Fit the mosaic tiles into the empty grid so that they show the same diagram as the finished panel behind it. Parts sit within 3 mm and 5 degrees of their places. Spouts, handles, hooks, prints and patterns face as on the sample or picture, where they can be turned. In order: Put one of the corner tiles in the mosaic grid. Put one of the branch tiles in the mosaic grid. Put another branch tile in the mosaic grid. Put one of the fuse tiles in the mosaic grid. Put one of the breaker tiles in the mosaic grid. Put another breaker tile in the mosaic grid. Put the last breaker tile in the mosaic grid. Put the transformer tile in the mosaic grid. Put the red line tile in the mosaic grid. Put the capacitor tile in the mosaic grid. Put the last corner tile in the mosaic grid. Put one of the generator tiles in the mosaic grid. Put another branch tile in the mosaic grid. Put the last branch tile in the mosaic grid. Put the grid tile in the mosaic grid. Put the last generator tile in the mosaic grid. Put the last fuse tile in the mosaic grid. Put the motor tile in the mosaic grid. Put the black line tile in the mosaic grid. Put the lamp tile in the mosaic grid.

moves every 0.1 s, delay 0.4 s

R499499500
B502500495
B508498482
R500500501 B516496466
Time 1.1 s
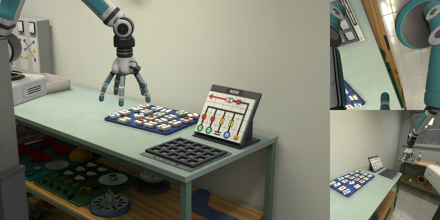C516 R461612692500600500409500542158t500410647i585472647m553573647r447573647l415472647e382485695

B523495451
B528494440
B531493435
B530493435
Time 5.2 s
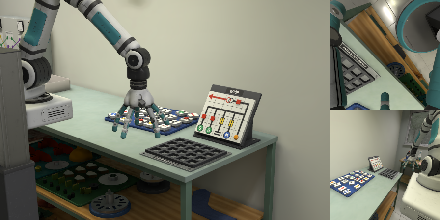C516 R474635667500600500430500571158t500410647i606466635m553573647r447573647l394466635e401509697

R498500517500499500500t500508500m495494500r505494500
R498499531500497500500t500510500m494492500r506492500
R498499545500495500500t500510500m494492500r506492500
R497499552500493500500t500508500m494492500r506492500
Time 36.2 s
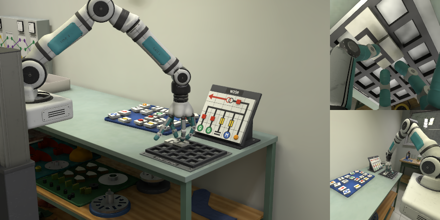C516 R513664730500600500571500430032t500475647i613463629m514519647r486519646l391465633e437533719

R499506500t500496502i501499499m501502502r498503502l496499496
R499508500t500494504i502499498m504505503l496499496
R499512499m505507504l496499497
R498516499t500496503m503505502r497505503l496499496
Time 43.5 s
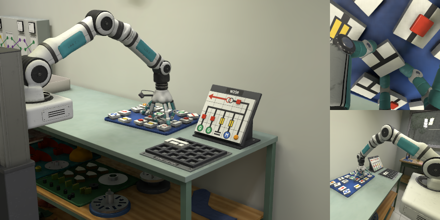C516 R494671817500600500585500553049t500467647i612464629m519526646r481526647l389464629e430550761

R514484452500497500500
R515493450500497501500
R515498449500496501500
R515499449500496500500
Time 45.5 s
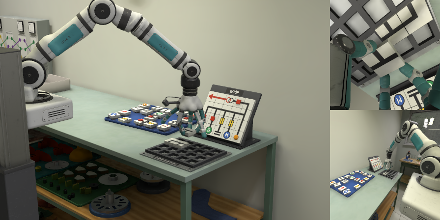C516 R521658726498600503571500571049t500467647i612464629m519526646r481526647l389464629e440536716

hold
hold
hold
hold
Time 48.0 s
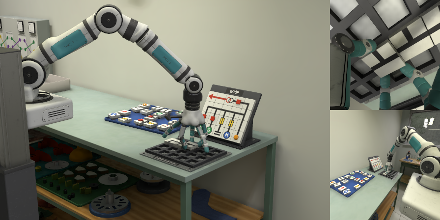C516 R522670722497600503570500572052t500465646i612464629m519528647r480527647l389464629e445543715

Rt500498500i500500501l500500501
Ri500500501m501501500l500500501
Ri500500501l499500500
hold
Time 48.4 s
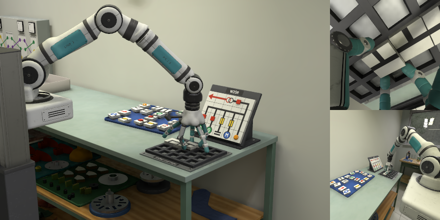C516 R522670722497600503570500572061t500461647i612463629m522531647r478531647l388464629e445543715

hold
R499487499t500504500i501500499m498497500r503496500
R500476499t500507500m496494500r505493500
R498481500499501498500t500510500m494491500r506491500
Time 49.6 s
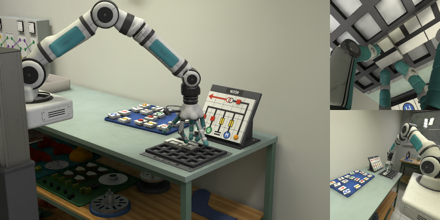C516 R522664722500600500570500571033t500476647i611464631m515520647r485520647l388464630e442538715

R499503500
R499506500
R499508500
R499513500
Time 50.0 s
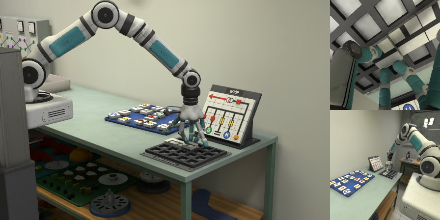C516 R522665722500600500570500571027t500478647i612464630m513517647r487517647l388464630e442539715

R498517500t500499500
R498514500
Rm501502500r499502500
hold
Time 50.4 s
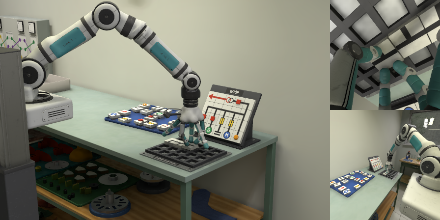C516 R522667722500600500570500571026t500479647i612464630m513517647r487517647l387463629e443540716

Rt500498501
R498511500t500494501m502504501r498504501
R498505500t500490502m505508502r495508502
R498495501t500485502m508512502r492512502
R495479506t500480502m511516502r489516502
R492465513t500485500m509513500r491513500
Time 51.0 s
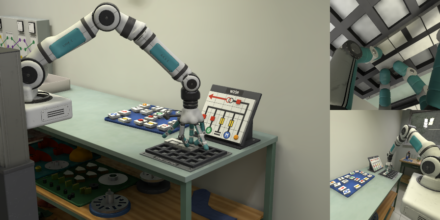C516 R522668722500600500570500571026t500479645i612464630m513517645r487517645l387463629e444541716

R484468527t500495500m504505500r496505500
R479480539t500502500m501500500r499500500
R476491546500499500500m499498500r501498500
R476496547
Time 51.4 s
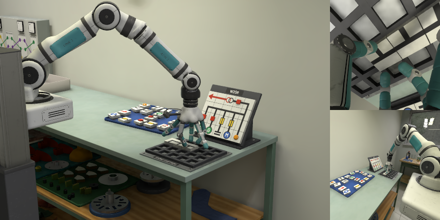C516 R522665724500600500570500571052t500465647i612464630m520527647r480527647l387463629e442539716

R476498547
R476499546
R476499546500499500500
R476499547
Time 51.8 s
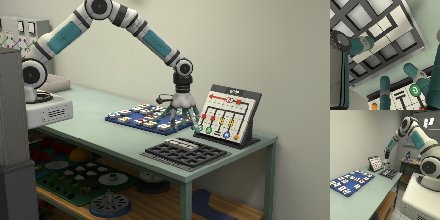C516 R514656739500600500570500572063t500461647i612464630m523532647r477532647l387463629e434531723

R476499547501499500500
R476499546
R476499546501499501500
R476500546
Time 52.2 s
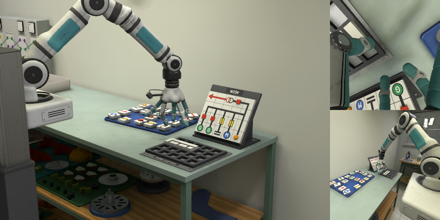C516 R503655759500600500569500572061t500462647i612464630m523531647r477531647l387463629e429528732

R476502546500499500500
R477505545
R479513540
R483519533
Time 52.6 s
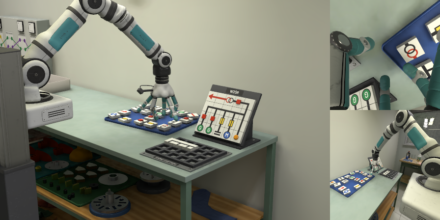C516 R493655780500600500568500573061t500462647i612464630m523531647r477531647l387463629e425528741

R490521519
R497517506
R500509499
hold
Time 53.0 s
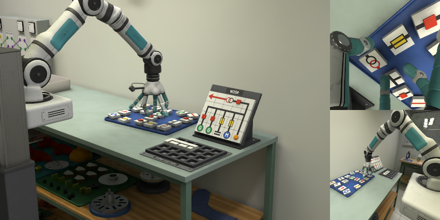C516 R483658800500600499568500574061t500462647i612464630m523531647r477531647l387463629e422531750

hold
hold
hold
hold
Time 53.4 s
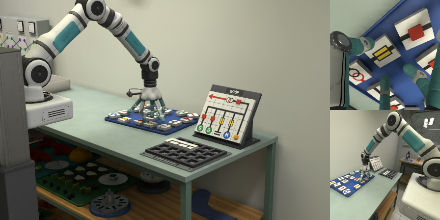C516 R481666805500600500568500574061t500462647i612464630m523531647r477531647l387463629e423535755

R500499498
R501499498
hold
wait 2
R500505498500499500500
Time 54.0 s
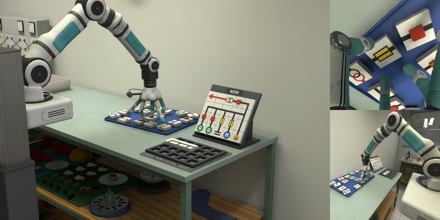C516 R481666805500600500568500574061t500462647i612464630m523531647r477531647l387463629e423535755

R500510498
R500512499
R500511499
R499508499
R499503499
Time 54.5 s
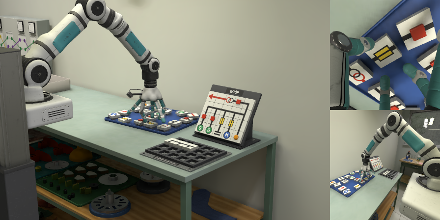C516 R481667805500600500567500574061t500462647i612464630m523531647r477531647l387463629e423536755

hold
R500500498
hold
R500499499
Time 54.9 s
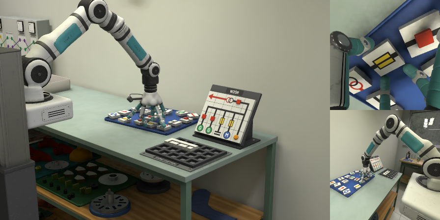C516 R481672804500600500567500574061t500462647i612464630m523531647r477531647l387463629e425538756

Rt500506500i505498494m496495500r504495500l496499496
hold
Ri505498494
Ri506498494
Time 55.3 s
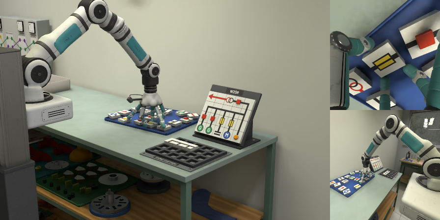C516 R481672804500600500567500574061t500462647i612464630m523531647r477531647l387463629e425539756

Rt500503499m498497499r502496499
Rt500504499m498495499r503495499
Rt500506499i502500498m497494499r503494499
Rt500507498r503494498
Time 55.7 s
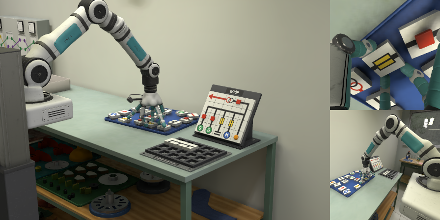C516 R481672804500600500567500574052t500466647i613463629m520528647r480528647l383462625e425539756

Rt500508497m497494498
Rt500509497r503494497
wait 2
R500491499
R500481498
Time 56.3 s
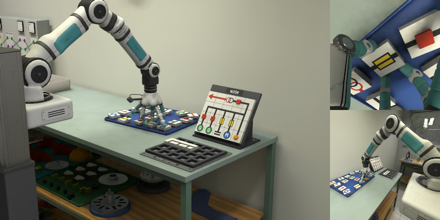C516 R481672804500600500567500574049t500467647i617462625m519526647r481526647l383462625e425539756

R502468492501502500500
R505460484501504500500
R510464471500509500500
R513475460500515500500
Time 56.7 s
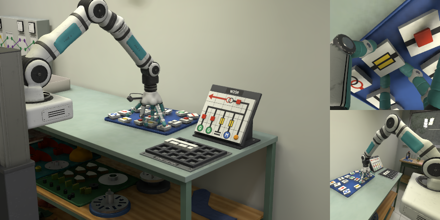C516 R481670805500600500567500574049t500467647i617462625m519526647r481526646l383462625e425538756

R514486459500518500500
R513493462500518500500
R511498465500518500500
R511499467500518500500
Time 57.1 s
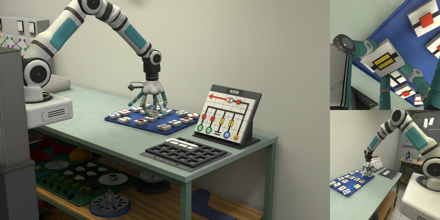C516 R484655796501600501574499567049t500467647i617462625m519526647r481526646l383462625e421529749

R510500468500518500500
R511499468500518500500
R510499468500518500500
R510499468500518500500
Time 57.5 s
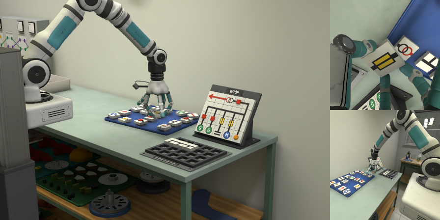C516 R490653780501600501590499544049t500467647i617462625m519526647r481526646l383462625e421525740

R511499468500518499500
R511499467500518499500
R510499467501518500500
R510499468501518500500
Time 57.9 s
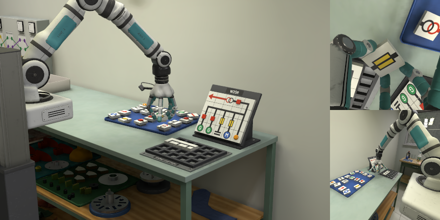C516 R495653766501600501598499518049t500467647i617462625m519526647r481526646l383462625e423524734

R510499468500518500500
R510500469500518500500
R510500469500518500500
R510499468500518500500
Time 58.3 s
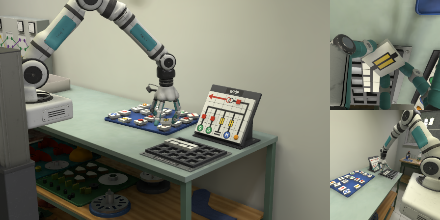C516 R500653752501600502600499490049t500467647i617462625m519526647r481526646l383462625e425523728

R510499467500518500500
R511500466501518500500
R512504462501518500500
R513509459500518500500
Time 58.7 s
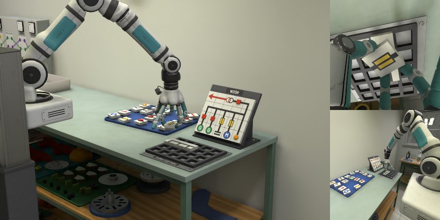C516 R505653738502600502593499463049t500467647i617462625m519526647r481526646l383462625e427524722

R512519463500514499500
R510528470500509499500
R505528482500505500500
R501520494
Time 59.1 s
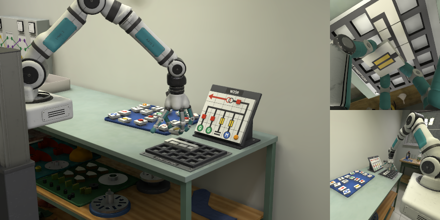C516 R510654723502600503579500439049t500467647i617462625m519526647r481526646l383462625e430526715

R498510500
hold
hold
hold
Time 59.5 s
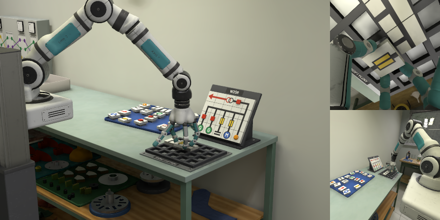C516 R514666712502600503571501430049t500467647i617462625m519526647r481526646l383462625e438533710

hold
hold
hold
R498498500
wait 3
R499500500501501500500
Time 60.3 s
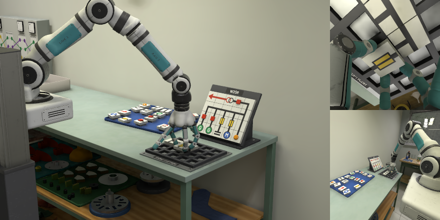C516 R514667712502600503571500430049t500467647i617462625m519526647r481526646l383462625e439534710

R498501500502501499500
R498504500
R498505500
R499504500
hold
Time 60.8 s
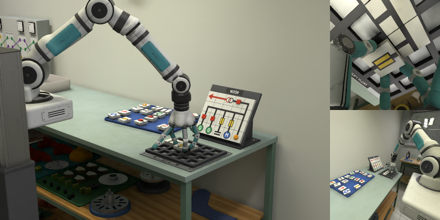C516 R514667712502600503571501430049t500467647i617462625m519526647r481526646l383462625e439534710

hold
Rt500501499m500500499r499500500
Rt500501500m500500499r500500501
Rt500499500m500499500r500499500
